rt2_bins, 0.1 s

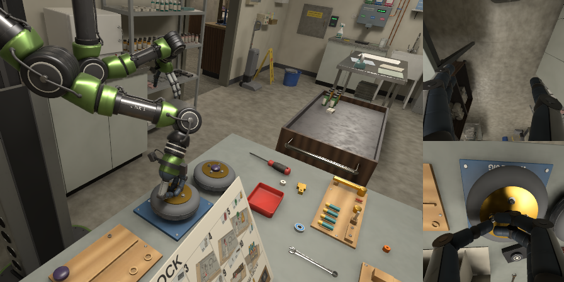R 542 72 79, 3 3 -100, -3 100 3, 0, tips 0 -9 128, 12 10 131, -12 6 129. L 167 551 193, 4 13 -99, -98 17 -1, 126, tips 0 75 145, 12 -74 147, -12 -74 147. Base. Camera 879 -457 648, -35 79 -50, 88 46 12

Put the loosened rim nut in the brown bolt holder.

0 127 129 128 127 129 166 255 128 128 128 128 127 128 128 127 128 128 128 128 128 128 128 0 128 128 128 128 128 128 128 128 128 128 128 128
